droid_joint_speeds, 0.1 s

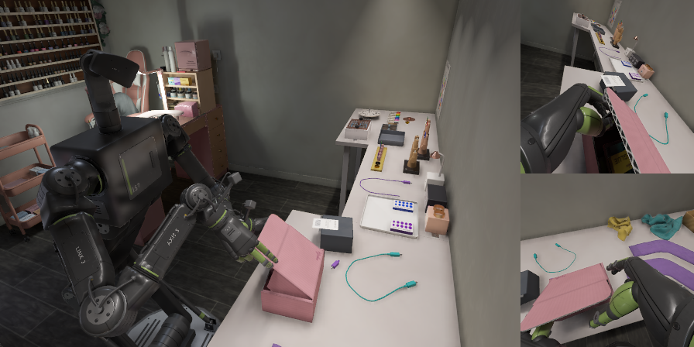R joints 51 33 -51 124 31 -98 113, 487 -81 212, 23 55 -81, 78 -60 -18, 96, tips 15 -10 124, 24 104 125, 6 104 126, -10 40 66, -22 39 59. L joints 28 9 -55 99 -37 -103 149, 531 99 107, 85 -7 -53, -6 -100 4, 0, tips 14 -40 123, 28 -51 125, 6 -53 124, -10 -43 56, -22 -42 51. Torso joints 451. Base. Camera 713 -700 774, -29 84 -46, 95 30 -5

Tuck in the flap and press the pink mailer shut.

[0.42, -0.29, -0.12, -0.48, 0.32, 0.00, -0.67, 0.00, 0.000, 0.000, 0.000, 0.000, 0.000, 0.000, 0.000, 0.000, 0.000, 0.000, 0.000, 0.000, 0.000, 0.000, 0.000, 0.00, 0.00, 0.00, 0.00, 0.00, 0.00, 0.00, 1.00, 0.000, 0.000, 0.000, 0.000, 0.000, 0.000, 0.000, 0.000, 0.000, 0.000, 0.000, 0.000, 0.000, 0.000, 0.000, 0.000, 0.000, 0.000, 0.00]
